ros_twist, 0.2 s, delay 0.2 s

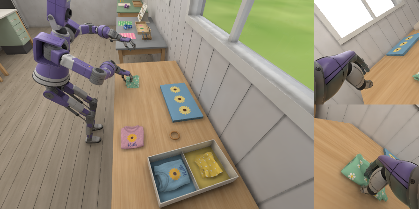R 506 -21 18, 13 0 -99, 99 3 13, 31, tips 15 24 125, 21 70 125, 4 69 125, -12 70 121. L 570 226 212, 46 -18 -87, -81 31 -50, 27, tips 15 -26 125, 21 -68 126, 4 -67 126, -12 -68 122. Base. Camera 559 -1203 841, 14 70 -70, 99 -16 4

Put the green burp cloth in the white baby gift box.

right_twist: {linear: {x: 0.010, y: 0.002, z: -0.002}, angular: {x: 0.00, y: 0.00, z: 0.00}}
right_gripper: {position: 0.015}
right_thumb: {thumb_x: 0.000, thumb_y: 0.017, thumb_z: 0.001}
right_index: {index_x: 0.000, index_y: -0.017, index_z: 0.000}
right_middle: {middle_x: 0.000, middle_y: -0.017, middle_z: 0.000}
right_ring: {ring_x: 0.000, ring_y: -0.014, ring_z: 0.000}
left_twist: {linear: {x: 0.000, y: 0.000, z: 0.000}, angular: {x: 0.00, y: 0.00, z: 0.00}}
left_gripper: {position: 0.026}
left_thumb: {thumb_x: 0.000, thumb_y: 0.000, thumb_z: 0.000}
left_index: {index_x: 0.000, index_y: 0.000, index_z: 0.000}
left_middle: {middle_x: 0.000, middle_y: 0.000, middle_z: 0.000}
left_ring: {ring_x: 0.000, ring_y: 0.000, ring_z: 0.000}
cmd_vel: {linear: {x: 0.000, y: 0.000}, angular: {z: 0.00}}
